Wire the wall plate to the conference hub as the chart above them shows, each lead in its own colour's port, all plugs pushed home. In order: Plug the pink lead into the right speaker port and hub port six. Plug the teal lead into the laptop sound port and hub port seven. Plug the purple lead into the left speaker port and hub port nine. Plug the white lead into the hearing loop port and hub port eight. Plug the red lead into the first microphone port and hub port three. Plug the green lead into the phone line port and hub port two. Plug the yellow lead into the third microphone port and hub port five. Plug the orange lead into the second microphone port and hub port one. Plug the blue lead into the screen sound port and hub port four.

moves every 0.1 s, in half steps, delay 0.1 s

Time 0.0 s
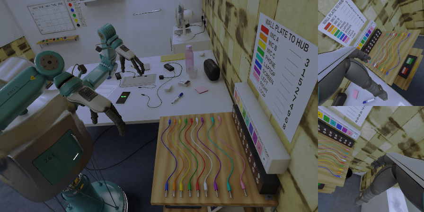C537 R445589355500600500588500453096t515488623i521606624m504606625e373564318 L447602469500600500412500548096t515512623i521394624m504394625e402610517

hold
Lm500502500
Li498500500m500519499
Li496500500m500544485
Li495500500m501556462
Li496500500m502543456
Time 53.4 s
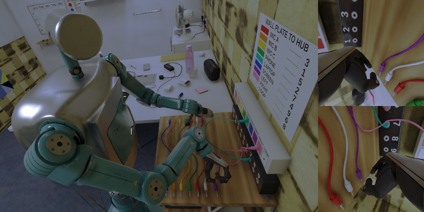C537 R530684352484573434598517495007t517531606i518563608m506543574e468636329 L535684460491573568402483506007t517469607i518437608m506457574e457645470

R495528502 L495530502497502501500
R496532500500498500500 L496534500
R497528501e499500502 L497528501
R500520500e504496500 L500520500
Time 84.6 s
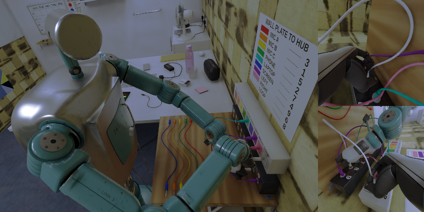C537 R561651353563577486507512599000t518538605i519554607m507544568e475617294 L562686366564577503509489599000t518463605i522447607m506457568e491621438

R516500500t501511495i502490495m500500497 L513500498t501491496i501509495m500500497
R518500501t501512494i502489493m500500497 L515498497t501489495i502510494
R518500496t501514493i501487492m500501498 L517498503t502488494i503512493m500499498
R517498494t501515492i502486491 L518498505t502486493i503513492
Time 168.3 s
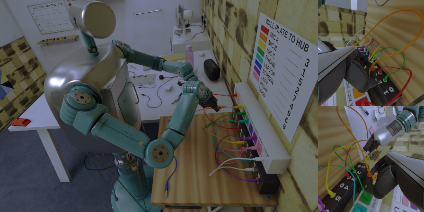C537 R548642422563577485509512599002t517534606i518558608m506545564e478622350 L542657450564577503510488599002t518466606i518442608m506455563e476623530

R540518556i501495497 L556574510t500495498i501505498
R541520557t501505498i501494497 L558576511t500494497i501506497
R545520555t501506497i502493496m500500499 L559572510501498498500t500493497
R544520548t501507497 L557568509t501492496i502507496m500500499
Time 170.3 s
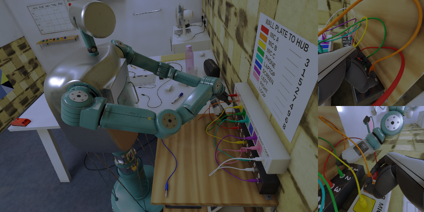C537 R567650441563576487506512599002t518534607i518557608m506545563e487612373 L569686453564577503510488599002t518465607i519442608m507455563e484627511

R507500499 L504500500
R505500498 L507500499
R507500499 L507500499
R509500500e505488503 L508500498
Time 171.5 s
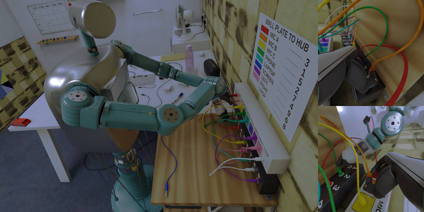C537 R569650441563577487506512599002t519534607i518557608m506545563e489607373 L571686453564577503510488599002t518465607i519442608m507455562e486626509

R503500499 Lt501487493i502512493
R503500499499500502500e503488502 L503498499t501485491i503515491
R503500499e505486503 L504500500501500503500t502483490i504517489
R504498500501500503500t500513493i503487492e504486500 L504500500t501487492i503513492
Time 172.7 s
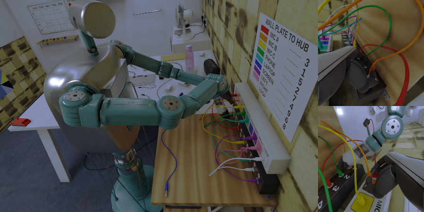C537 R570649441559579487506512599001t519534607i519557608m506545563e492600374 L572685453561579503511488599002t519465607i518442608m507455562e488624506

R514500496e502490508 L512500500
R516500495 L512500500
R516500495 L512498500
R510500499
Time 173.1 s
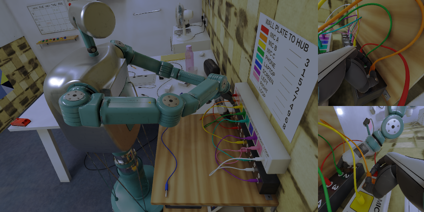C537 R572649441559579487506512599001t520534607i519557608m506545563e492598375 L573685452560580503511488599002t519465607i518442608m507455562e488624505

L509498500
hold
hold
hold
R502500501t499515492i502487492 L504500500t500486492i502513492
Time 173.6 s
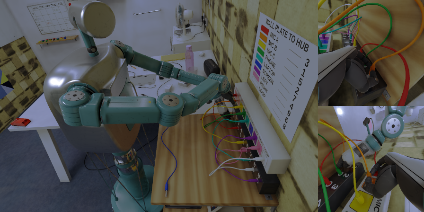C537 R572649441559579487506512599001t520534607i519557608m506545563e492598376 L574685452560580503511488599002t519465607i518442608m507455562e489624505

R497500501t500501499i500498499 L502500501t500499499i500502499
Rt500499500i499501500 L498502499t499501500i498499500
Rt500498500i498502500 L497502498t500502500i495497500
Rt500497500i499503499 Lt500503501i498497500
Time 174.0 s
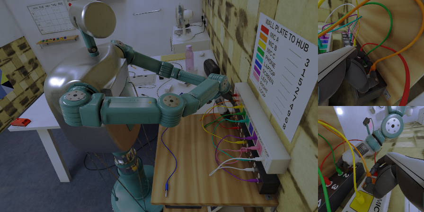C537 R572649441559579487506512599002t520533607i519558608m506545563e492598375 L574685452561579503511488599003t519466607i519441609m507455562e488624505

Rt500497500i499503500 Lt500503501i499497500
R493504501499500497500t500497500 L490504501501500498500t500502500i499497500m500500501
R484506500498502495500t498504499i500497500m500499512 L478506502500500496500t499496499i500504499m500502512
R480506498499502493500t498506499i501495500 L473508503499498493500t498494499i500506499
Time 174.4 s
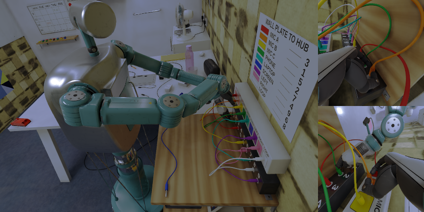C537 R571650441560579486506512599007t520530607i518561608m506545563e492598375 L572686453562579503511488599007t519469607i518438609m507455563e488624506

R481506501i501495499 L477504503499498493500
R490504501499500497500i501495500 L487504502t500502500i501505500
R497502501t500501498i500497498 L496502500t501499498i501503498m500499500
Rt501508495i502492495m500500497 Lt502492495i502509495m500500498
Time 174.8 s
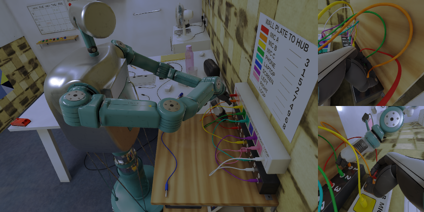C537 R568650441563576486507513599000t518536606i519555608m506543574e492599370 L569686453564576503509488599000t518465606i519445608m507457574e484627511

Rt502515491i503486490 Lt502484491i503513491m500500497
Rt502516491i503485490m500500497 Lm500500497
Rt502514492i502487492m500500497 Lt501487493i502512493m500500497
Rt501509495i502491495m500500497 L503498499m500500497
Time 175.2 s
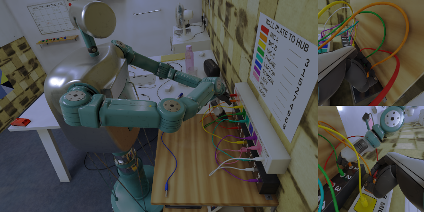C537 R568651441563576486507513599000t518538605i519553606m506543571e492599370 L569687453564577503509488599000t518462605i519447606m507456571e484627511

R502498501t501506498i501494498m500500497 L507498499t502487493i503513493m500500497
R507498499m500500497 L510498499t501486492i502513492m500500497
R512498500m500500497 L513498501t502485491i503514491m500500497
R513500501t501509496i502491495m500500497 L517498498m500500497
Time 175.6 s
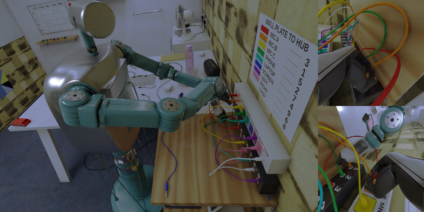C537 R568651441563577486507513599000t518537605i519553607m506544567e492599371 L569687453564577503509488599000t518462605i519447606m507456567e484627510

R516500500t501511495i502490494m500500497 L518498496m500500497
R516498495t501512494i502489493m500500497 L518498501i503514492
R517498494t501514493i503487492m500501498 L519496503t501485493m500499498
R518498496t501516492i503486491 L518498501
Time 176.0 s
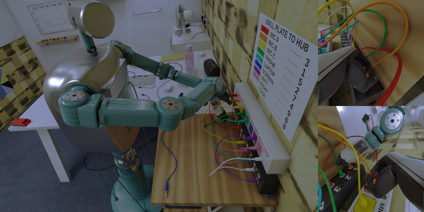C537 R568651441563577486507513599000t519537605i520552607m507544564e492600372 L570687453564577503510488599000t519461604i519447605m507456564e485627509

R517498498t501516492i503485491m500501499 L516498495
R518498496i503486491 L516498500m500499499
R520498493 L516498504
R521498496 L516498500
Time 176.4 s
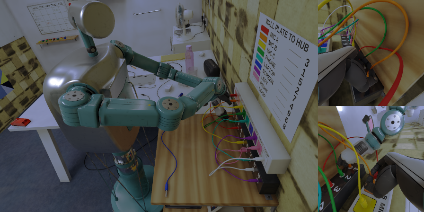C537 R569651441563577486507513599000t519537604i519552606m507545563e492600372 L571687453564577503510488599000t518461604i519447606m507455563e485627508

R523498497 L516500495
R525498496 L517500498
R527498492 L520500502
R529496493 L521500500
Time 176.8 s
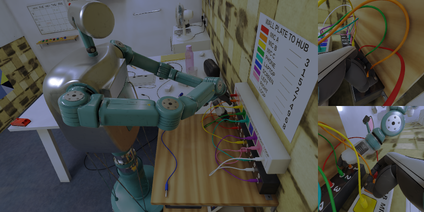C537 R569651441563577486507513599000t519538604i520551605m507545563e492600373 L571687453564576503510488599000t518461604i519447606m507455563e486626507

R531496494 L520500497
R533496493 L522500498
R536496493 L523500499
L523498499
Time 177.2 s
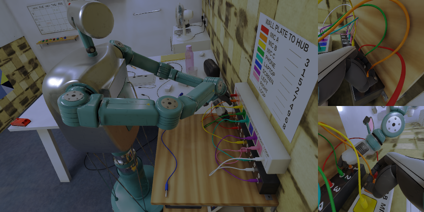C537 R569651441563577486506513599000t520537603i520551604m507545563e491600374 L572687453564577503510488599000t518461604i519447606m507455563e487626506

L522498498
R527494492 L516498500
R520492493 L509496500
R520492493 L507496499
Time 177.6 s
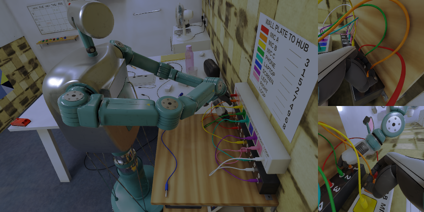C537 R569651441563576486506512599000t520537603i520551604m507545563e491600374 L572687453564576503510488599000t518461604i519447606m507455563e487626506

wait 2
R522494494
Rt501519491i503485491 Lt502485491
R518494496t501521489i503483489
R517494498i504483489
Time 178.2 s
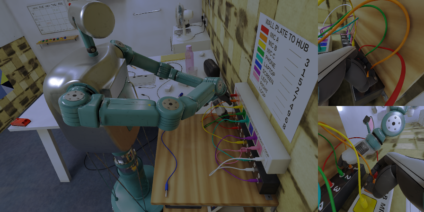C537 R569651441563577486507513599000t520537604i520551605m507545563e492600373 L572687453564577503509488599000t518461605i519447606m507455563e486626507

R516494495t502521488
R517494491t501521488
R519496495
R519496499
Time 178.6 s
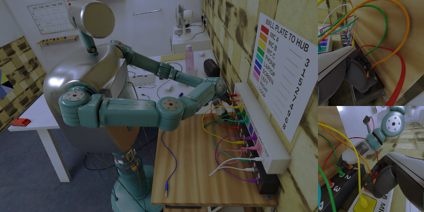C537 R569651441563576486507513599000t520538604i520551605m507545563e492600373 L572687453564577503509488599000t518461604i519447606m507455563e486626507

R521496496
R521496491
R522494494
R524496497
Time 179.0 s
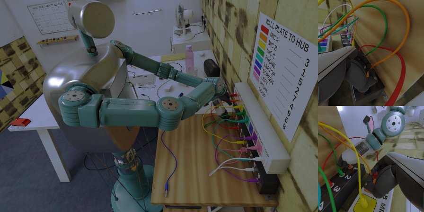C537 R569651441563577486507513599000t520538604i520551605m507545563e492600373 L572687453564577503509488599000t518461604i519447606m507455563e486626507

R526494494
R526494490
R529494493
R531494497
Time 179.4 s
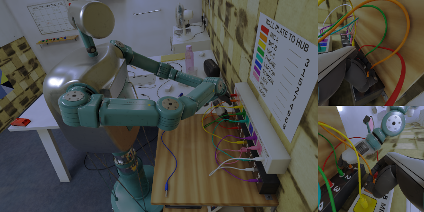C537 R569651441563577486506513599000t520538603i520551604m507545563e492600373 L572687453564576503509488599000t518461604i519447606m507455563e486626507

R533494493
R534492492
R535490490
hold
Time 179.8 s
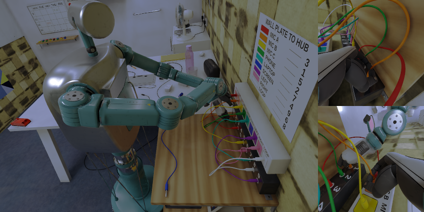C537 R570652441563577486506513599000t521538602i520549603m507545563e491600375 L572687453564576503509488599000t518461605i519447606m507455563e486626507

R534490492
R523488497
R505486498t500521487i504483488
R497486501i504483487
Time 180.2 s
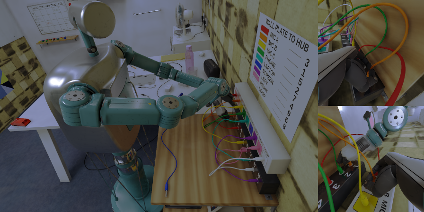C537 R573652440563577486507513599000t521540604i520549605m507545562e491600376 L572687453564577503509488599000t518461604i519447606m507455563e486626507

R497486501t501522485i505482486
R499488502t501522484i505481484 Lt501485492
hold
hold
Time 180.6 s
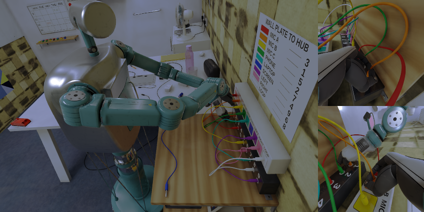C537 R572652440563576485507513599000t521541606i520549607m507545563e492600374 L572687453564577503509488599000t518461604i519447606m507455562e486626507

R498490503t500520486i504483486m500500501e505488496 L506496501t501487493i502512493m500501501
R496490503t499509493i502494494m500500504 L504496500t500495498i501504498m500502504
Rt497495499i499508500m500499509 Lt499504501i499494501m500501508
R495488504t497490501i498513501m500499507 L502494501t499507503i498490502m499499508
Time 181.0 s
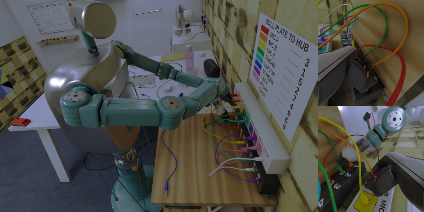C537 R571652440563576485507513599000t520541606i519550607m507545565e492599373 L572687453564577503509488599000t519462604i520447606m507456565e486627508

R490482506t497490501i498514501 L491484500t499508503i498489502m499500506
R481478501t498492501i499511501m500500502 L478472499m500500502
R468478487t499497500i499504500m500500502 L460456498t500502500i500498500m500500502
R456474476i500499500m500500504 L446440495i500501500m500500502
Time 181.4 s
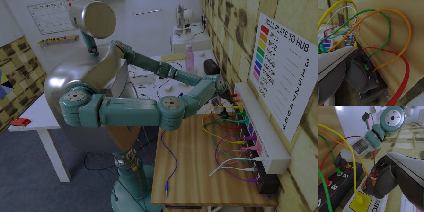C537 R569647441563576486507513599009t517530607i518565608m507544571e492598371 L569682453564576503509488599009t518469607i518436608m506456572e485626511

R445472458t500501500 L433426493
R439472445502500501500 L427416491
R436476437t500501500 L424412492
R439482436 L424414492498500499500m500500501
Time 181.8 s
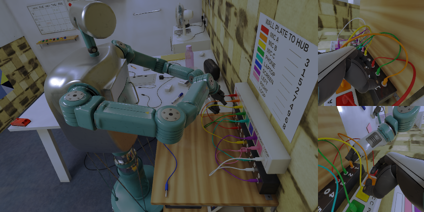C537 R557641431563576486507512599008t517530607i518563608m507544574e491596355 L554666451565576504509488599008t518469606i518437608m506456574e480625524

R447486443 L430424491
R457490453 L440434492500500500500
R468494466 L454450493
R477494476 L463460493
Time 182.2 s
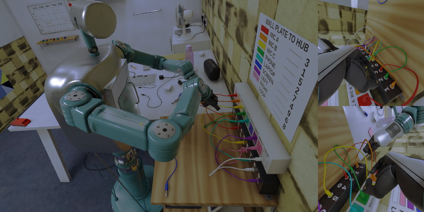C537 R547639420563576486507512599007t517531607i518563608m507544574e486595339 L541651450565576504508488599008t518469606i518437608m506456574e477622531

R489496487 L483480497
hold
hold
hold
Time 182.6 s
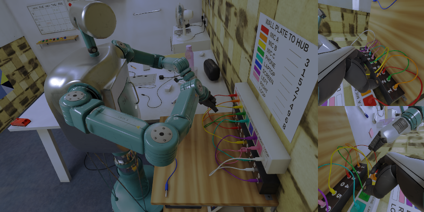C537 R544638418563577486507512599007t517531607i518563608m507544574e484595336 L538648449565576504509488599008t518469606i518437608m506456574e477621532

L500500500
hold
hold
hold
R512504516i500499500
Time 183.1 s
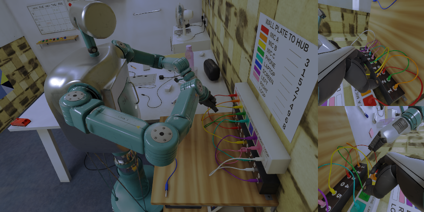C537 R544638418563577486507512599007t517531607i518563608m507544574e485595336 L538648449565576503509488599008t518469606i518437608m506456574e477621532

R526510531
R542516548e524500557
R554518560e526500572
R560520565501500498500e525504583
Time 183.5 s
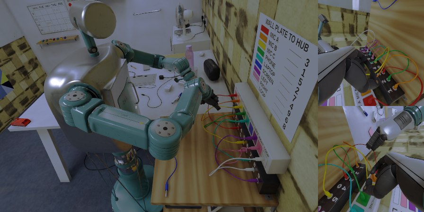C537 R548639422563577486507512599007t517531607i518563608m507544574e488595343 L538648449565576504509488599008t518469606i518437608m506456574e477621532

R561526564
R560530556
R559534546
R546532528
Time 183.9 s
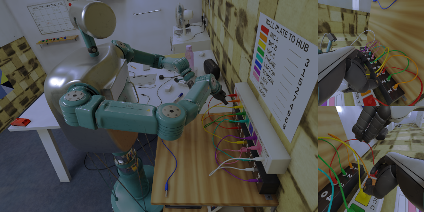C537 R562645437563577486507512599007t517531607i518562608m507544574e492597361 L538648449565576504509488599008t518469606i518437608m506456574e477621532

R531526510
R516516500
hold
hold
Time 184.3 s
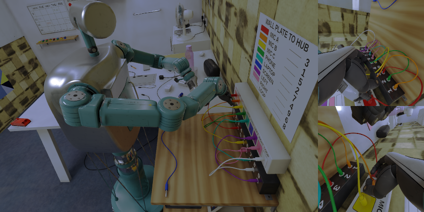C537 R569650441563577486507512599007t517531607i518562608m507544574e492599371 L538648449565576503509488599008t518469606i518437608m506456574e477621532

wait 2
Rt500503500i500497500
Rt501505500i501495500
Ri501495500
Ri500495500
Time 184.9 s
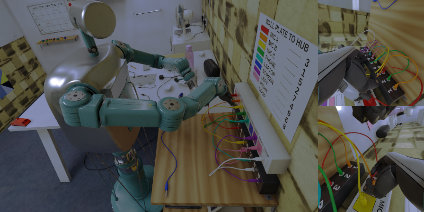C537 R570651440563576487507511599004t517533607i518560608m507544574e492599371 L538648449565576503509488599008t518469606i518437608m506456574e477621532

Ri501495500
Rt500501500i501495500
Rt500502499i501495499
Rt500500499i500499499
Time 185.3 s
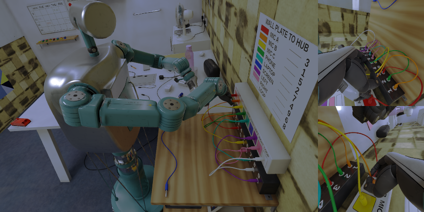C537 R570651440563576487507511599000t518536607i519555608m507544574e492599371 L538648449565576503509488599008t518469606i518437608m506456574e477621532

Rt500504497i501495497m500500498
Rt501509495i502491495m500500497
Rt501510494i502489493
Rt501510495m500500497
Rt500510495m500500497
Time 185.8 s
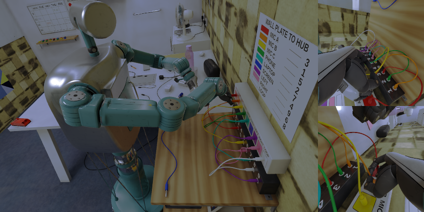C537 R570651440563576486507512599000t519538606i523551607m507544572e492599371 L538648449565576503509488599008t518469606i518437608m506456574e477621532

Rt500507497i500493496m500500497
Rm500500497
Rm500500497
Rm500500497
R502498501
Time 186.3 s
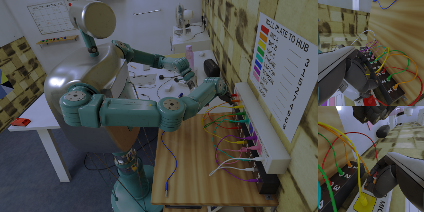C537 R570651440563576487507511599000t518538606i519552608m507544567e492599371 L538648449565576503509488599008t518469606i518437608m506456574e477621532

R504498500m500500497
Rt501509496i502491495
Rt501510495i502490494m500501498
R503498502t501512493i502488492m500501498
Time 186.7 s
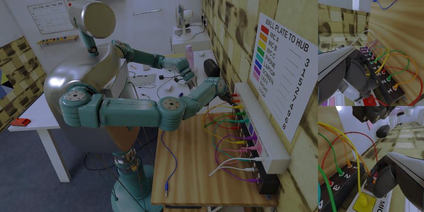C537 R570651441563576487507512599000t518538606i519552608m507544564e492599372 L538647449565576503509488599008t518469606i518437608m506456574e477621532

Rt502514492i503487491
R505498498t502515491i503486490
R505498496t502517490i503485489
R508498498
